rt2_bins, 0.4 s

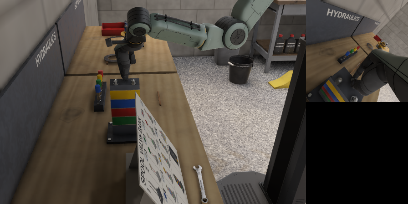R 691 29 257, -1 0 -100, 28 -96 0, 0, tips 21 42 148, 22 67 150, 8 54 76, -13 51 68. Base. Camera 679 1059 733, -8 -86 -50, -100 9 1

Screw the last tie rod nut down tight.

0 130 127 132 128 126 128 255 128 128 128 128 128 128 128 128 128 128 128 128 128 128 128
